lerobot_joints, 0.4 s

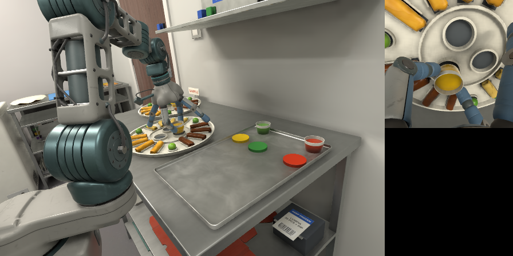R joints 21 -66 11 107 10 53 0, 524 191 52, 19 3 -98, 79 59 17, 43, tips 0 -31 157, 114 0 146, 0 30 158, -115 0 146. Torso joints 468. Base. Camera 187 -472 320, 48 80 -37, 82 -56 -14
{"j1.pos": 21.3, "j2.pos": -66.4, "j3.pos": 11.4, "j4.pos": 106.5, "j5.pos": 10.5, "j6.pos": 52.7, "j7.pos": 0.2, "grip.pos": 27, "thumb_x.pos": 0.0, "thumb_y.pos": -31.4, "thumb_z.pos": 157.1, "index_x.pos": 114.5, "index_y.pos": 0.0, "index_z.pos": 145.9, "middle_x.pos": 0.0, "middle_y.pos": 30.2, "middle_z.pos": 157.5, "ring_x.pos": -114.6, "ring_y.pos": 0.0, "ring_z.pos": 145.7, "t1.pos": 468.5, "forward.pos": 0.0, "left.pos": 0.0, "turn_left.pos": 0.0}

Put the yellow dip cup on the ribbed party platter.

{"j1.pos": 21.4, "j2.pos": -66.3, "j3.pos": 12.0, "j4.pos": 106.7, "j5.pos": 10.1, "j6.pos": 51.8, "j7.pos": 0.3, "grip.pos": 17, "thumb_x.pos": 0.0, "thumb_y.pos": -29.7, "thumb_z.pos": 156.6, "index_x.pos": 114.1, "index_y.pos": 0.0, "index_z.pos": 146.1, "middle_x.pos": 0.0, "middle_y.pos": 26.7, "middle_z.pos": 156.8, "ring_x.pos": -114.8, "ring_y.pos": 0.0, "ring_z.pos": 145.6, "t1.pos": 468.5, "forward.pos": 0.1, "left.pos": 0.0, "turn_left.pos": 0.0}
